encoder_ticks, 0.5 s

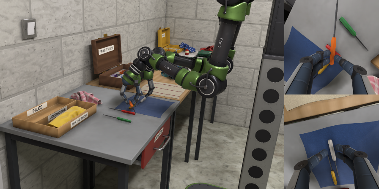R joints -25 3 99 -21 -67 -147, 513 -59 840, 0 0 -100, -99 10 0, 19, tips 0 -18 146, 12 17 147, -12 18 147. L joints -16 0 107 -30 -80 -132, 502 158 869, -1 0 -100, 82 57 0, 7, tips 0 14 146, 12 -11 147, -12 -10 147. Torso joints 663. Base. Camera -34 1423 1381, 33 -88 -33, -93 -37 5
1764,2079,3173,1812,1282,374,19,0,-18,146,12,17,147,-12,18,147,1868,2049,3264,1706,1133,550,7,0,14,146,12,-11,147,-12,-10,147,663,0,0,2048

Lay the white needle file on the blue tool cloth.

1890,2069,3253,1803,1212,367,27,0,-23,146,12,22,147,-12,23,147,1816,2041,3270,1740,1166,495,0,0,7,143,12,-6,145,-12,-5,145,663,0,0,2048
